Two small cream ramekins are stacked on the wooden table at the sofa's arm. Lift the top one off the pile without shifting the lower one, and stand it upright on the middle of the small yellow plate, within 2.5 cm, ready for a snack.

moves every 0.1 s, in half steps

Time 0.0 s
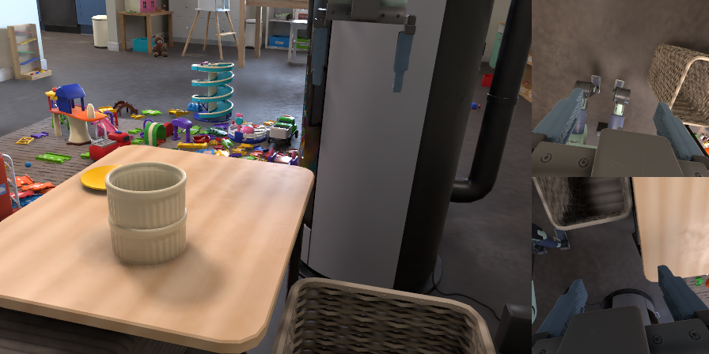C523 R534534407500600500402500521094e596433409 L632518304500600500402500521094e691447349

hold
R492500494498504502500
R479502485498510506500
R459504474494520512500
R441504462491528518500
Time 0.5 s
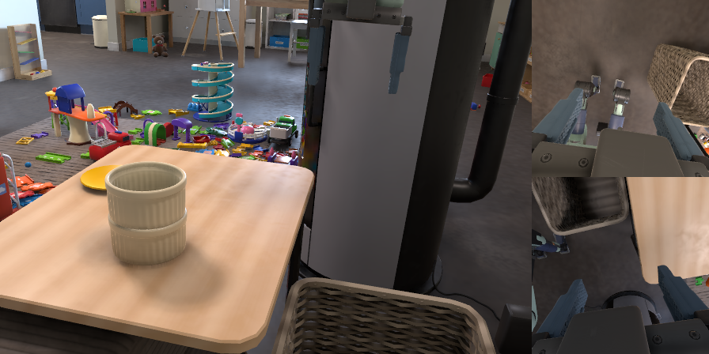C523 R532534405498600499403498525094e595433409 L632518304500600500402500521094e691447349

R430504455487534522500
R422504449485536523500
R420504449483538521500
R418504447481538521500
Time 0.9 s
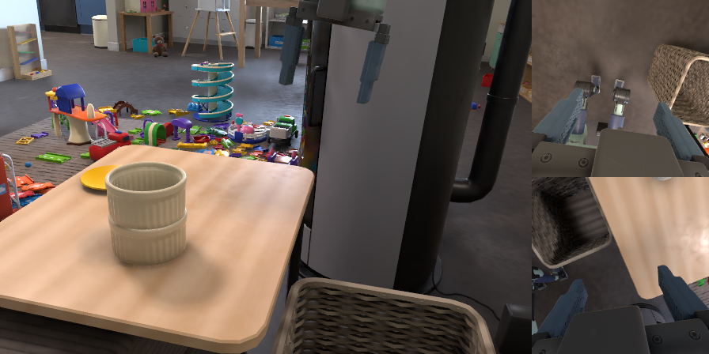C523 R522534399487599494409491541094e591435408 L632518304500600500402500521094e691447349

R418504447479538519500
R418504447477538519500
R420504447475536519500
R420504447473536519500
